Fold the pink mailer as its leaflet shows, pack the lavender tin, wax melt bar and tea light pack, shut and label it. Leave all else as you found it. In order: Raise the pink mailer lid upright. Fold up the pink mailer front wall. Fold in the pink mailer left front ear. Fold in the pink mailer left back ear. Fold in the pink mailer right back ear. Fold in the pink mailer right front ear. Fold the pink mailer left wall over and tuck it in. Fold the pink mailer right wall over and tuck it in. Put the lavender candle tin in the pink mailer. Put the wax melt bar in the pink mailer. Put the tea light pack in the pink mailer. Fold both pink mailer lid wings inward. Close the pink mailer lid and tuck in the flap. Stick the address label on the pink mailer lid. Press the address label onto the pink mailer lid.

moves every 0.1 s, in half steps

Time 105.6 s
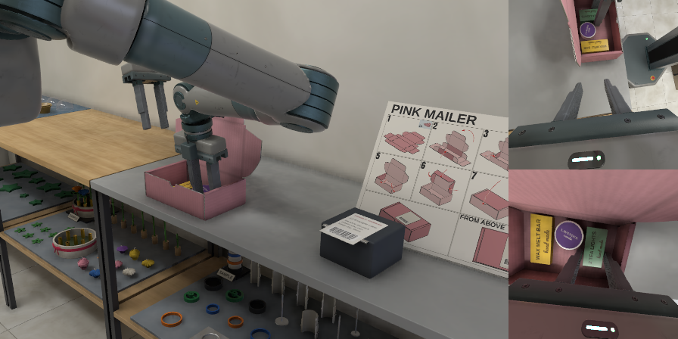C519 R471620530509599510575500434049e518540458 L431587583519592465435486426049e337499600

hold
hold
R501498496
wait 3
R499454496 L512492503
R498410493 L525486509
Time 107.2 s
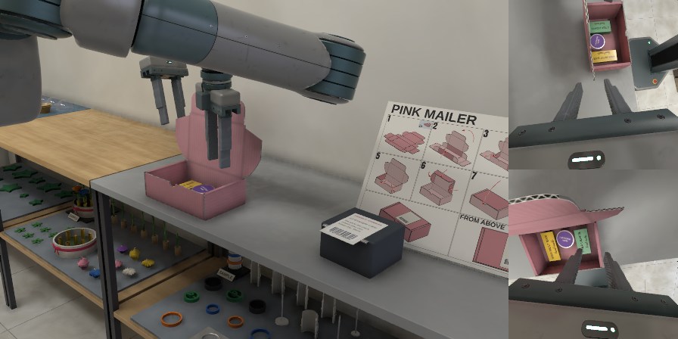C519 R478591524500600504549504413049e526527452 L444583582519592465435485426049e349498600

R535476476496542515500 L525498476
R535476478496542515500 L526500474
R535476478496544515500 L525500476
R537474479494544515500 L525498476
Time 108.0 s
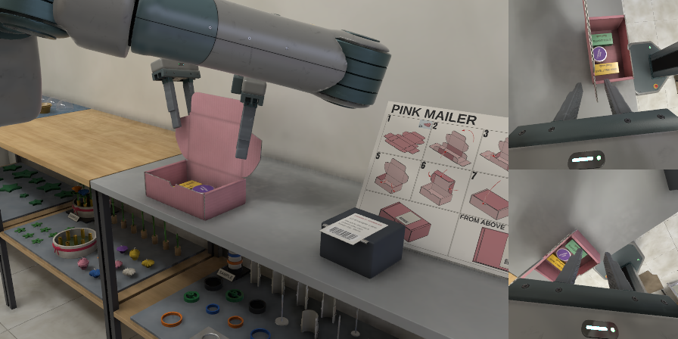C519 R492583517482598503497503400049e532525436 L454584574519592465435486426049e358498599

R537480485496542515500 L525500476
R538480489496542515500 L525498476
R541482494494542515500 L523498475
R541486500494542515500 L523498475
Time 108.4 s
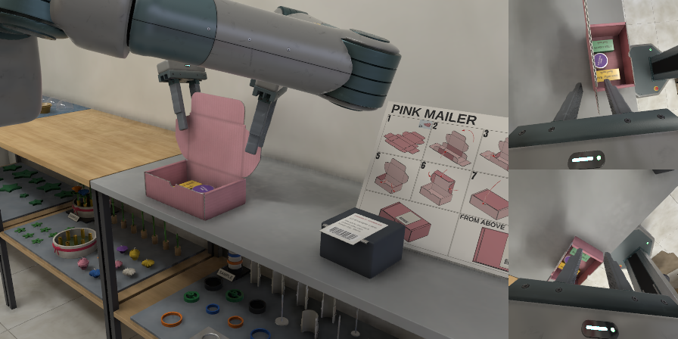C519 R499580516474596506471498404049e533524430 L458584570519592465435486426049e363497598

R544490507494542515500 L523500477
R547496517496542515500 L524500477
R552506538496540515500 L525500476
R559520561496538514500 L525498476
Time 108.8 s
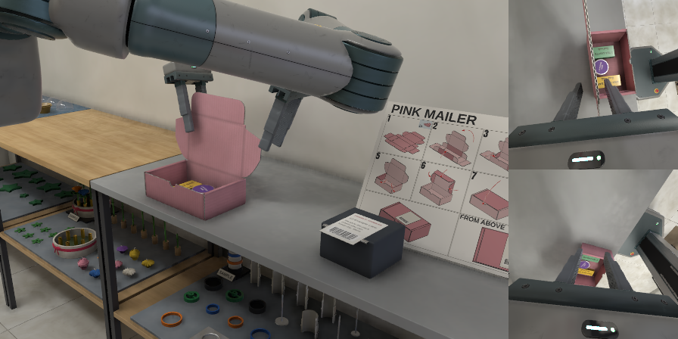C519 R508580520466594510449491415049e534524428 L463584566519592465435486426049e367498597

R555532583497534512500 L524500477
R542540592496530509500 L524500477e534498490
R502542587498522506500 L523500477
R464538573 L521498476
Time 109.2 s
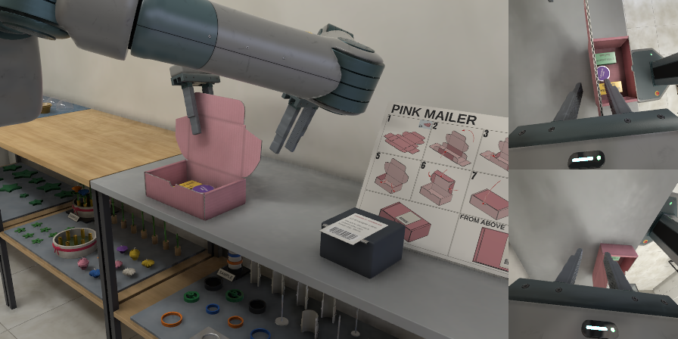C519 R514587534462592514437485424049e530528440 L467585562519592465435486426049e373498595

R457526545 L513498483
hold
R488502505501500498500
hold
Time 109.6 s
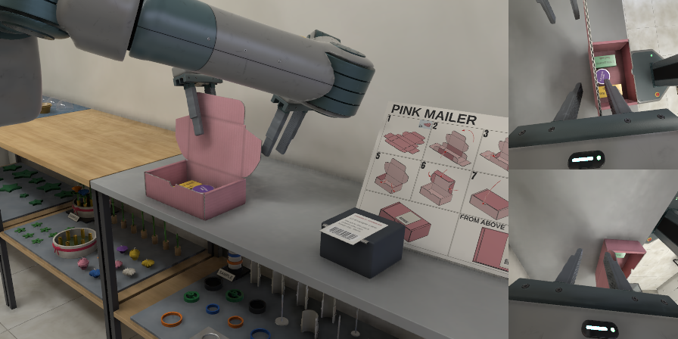C519 R509590540463592515435486425049e528530445 L469584560519592465435486426049e375498594

R498498499
hold
R497496497502500499500 L497496497502500499500
R495494497505500495500 L495496497505500495474
R495494497506500493500 L493496496506500493500
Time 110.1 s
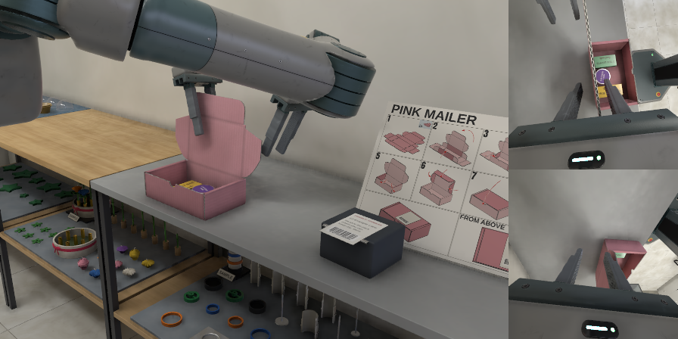C519 R509590540464592516435487425049e528530444 L469584560520592467435487425045e374497595

R491494496506500493500 L493496496506500493460
R477494486 L493496496503500497477
R463494476502500499500
R452492469
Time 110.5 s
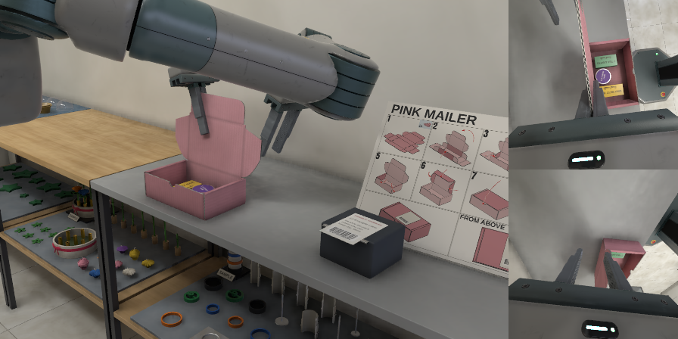C519 R505589538467593518435491425049e529530440 L468584560523592469434491425002e372496595

R446492469
R439492480
R436494494
R436496508
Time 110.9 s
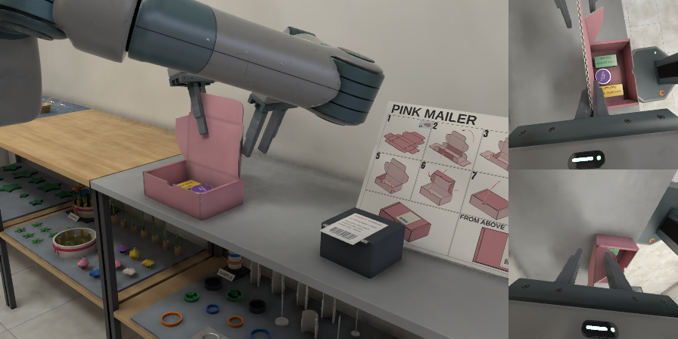C519 R496588534467593519434492425049e530531437 L468584559522592468433490426002e372496595

R439496521499500502497
R446498531 L501498502502494499500
R452498541499500502490 L501498498
R455498544
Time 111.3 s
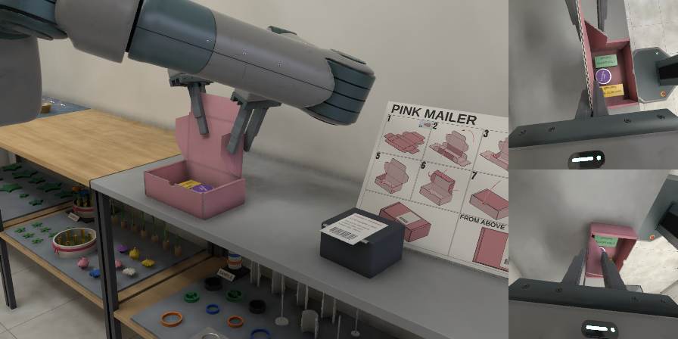C519 R487588539467593518434491425036e528532443 L468584560523592469435491425002e372496595

R458498543499500502487
R467498539
R478498529
R487498517
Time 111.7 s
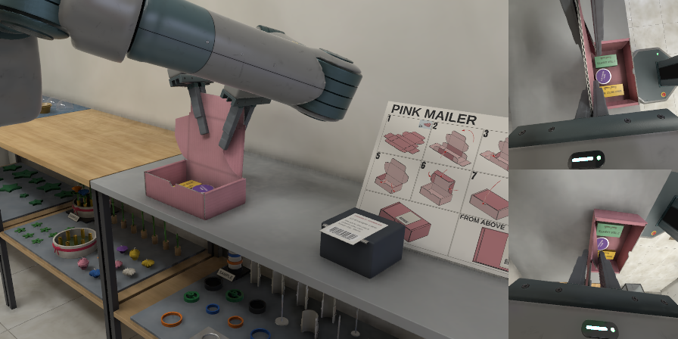C519 R481588546466592518435490425023e524533452 L468584560523592469435491425002e372496595

hold
hold
R498498499502500499477
hold
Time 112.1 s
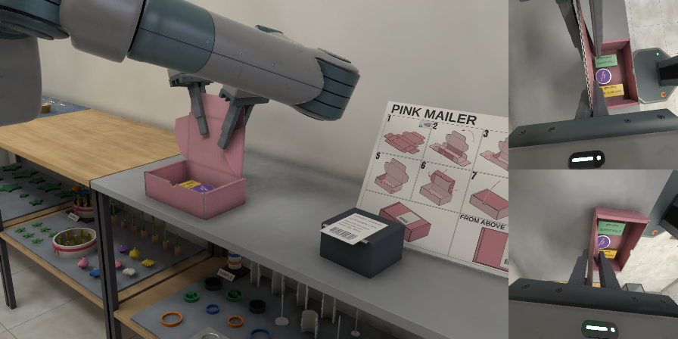C519 R481588547466592518435491425021e524533452 L468584560523592469435491425002e372496595

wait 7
R498498499
hold
hold
L499498498500500500518
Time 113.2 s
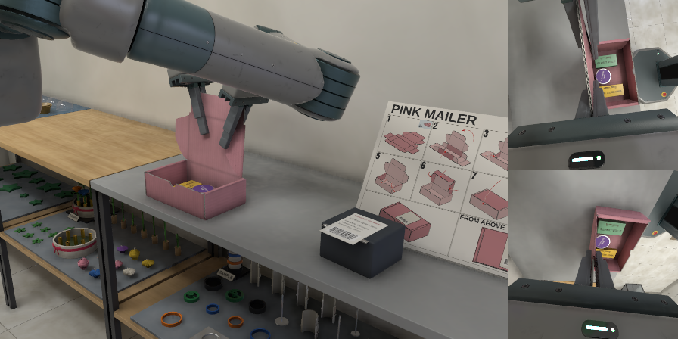C519 R481588547466592518435491425009e524533452 L468584560523592469435492425002e372496595

hold
hold
hold
L479500515
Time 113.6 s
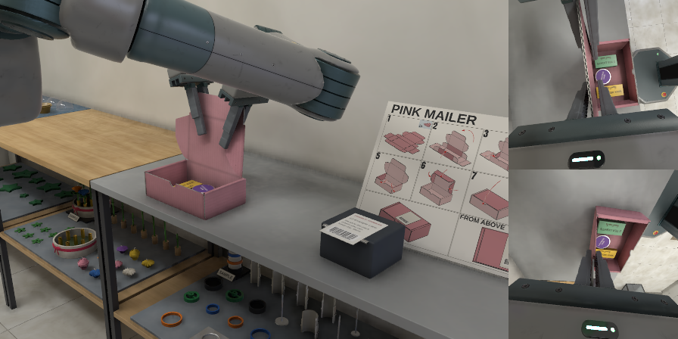C519 R481588547467592519435491425009e524533452 L468584560523592469435492425020e372496595

L447502544
L415504571500500500507e418508522
L400506583e403508522
L397508585e402508518
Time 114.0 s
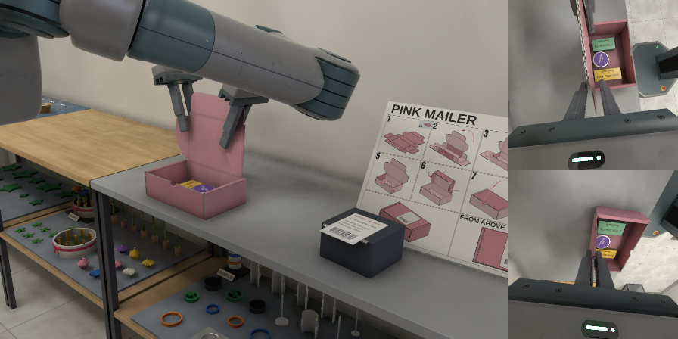C519 R480588547467592519435492425009e524533452 L454585572523592469435492425027e359497598

L398508583e406510513
L428510587e436514506
L480516592e494520500
L532520566499500502517
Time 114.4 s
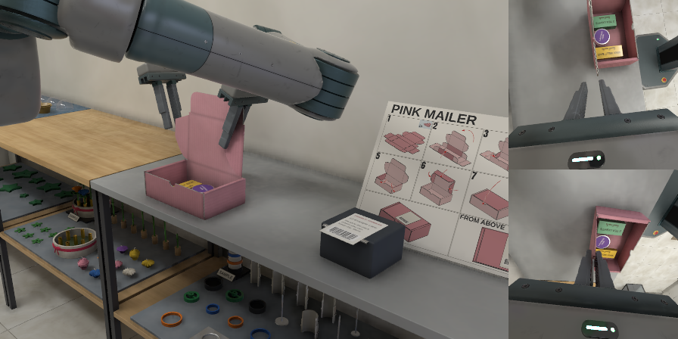C519 R480588547467593519434492425009e524533452 L444588588523592469434491425027e347499600

L568514518
L562506469502500501513
L529496445
L495492441
